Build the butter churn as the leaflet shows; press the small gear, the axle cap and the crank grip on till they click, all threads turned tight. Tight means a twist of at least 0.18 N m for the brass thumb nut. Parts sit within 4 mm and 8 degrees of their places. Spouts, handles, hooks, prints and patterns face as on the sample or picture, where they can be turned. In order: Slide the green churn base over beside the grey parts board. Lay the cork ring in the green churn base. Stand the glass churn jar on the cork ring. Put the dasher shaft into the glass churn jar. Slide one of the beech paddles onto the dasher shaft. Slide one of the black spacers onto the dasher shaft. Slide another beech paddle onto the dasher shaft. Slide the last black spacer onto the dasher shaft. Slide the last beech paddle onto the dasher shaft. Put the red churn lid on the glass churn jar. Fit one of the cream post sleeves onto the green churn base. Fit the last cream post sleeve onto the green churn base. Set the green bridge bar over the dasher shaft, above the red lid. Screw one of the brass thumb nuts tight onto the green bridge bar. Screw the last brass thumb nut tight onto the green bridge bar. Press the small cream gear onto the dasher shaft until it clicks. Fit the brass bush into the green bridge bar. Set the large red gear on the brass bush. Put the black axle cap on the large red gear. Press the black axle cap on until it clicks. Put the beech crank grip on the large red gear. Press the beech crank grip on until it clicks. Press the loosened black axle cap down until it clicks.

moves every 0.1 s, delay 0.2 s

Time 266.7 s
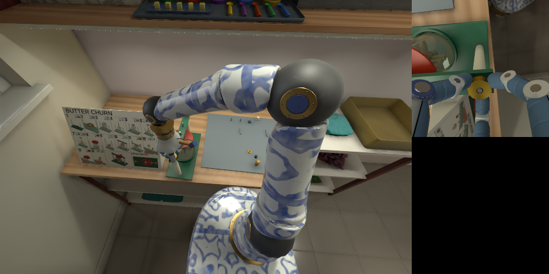C555 R474637324499600499419498441021t500481646i516509645m485512646e541537293

R501498500500550499500i486495494
R501498500500550500500
R501499500500550500500
R501499500499550500500i486494493m512486492
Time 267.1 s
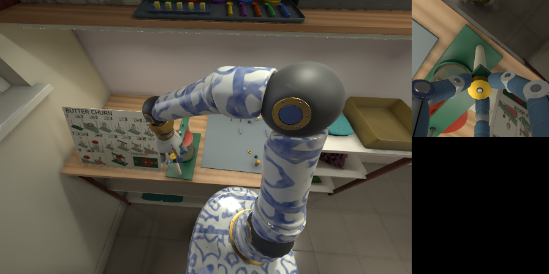C555 R474637325499600500401499514021t500481646i516510646m485512646e537536288

R501498500499550500500
R501498500500550499500
R501499500500550499500
R502498500500550500500
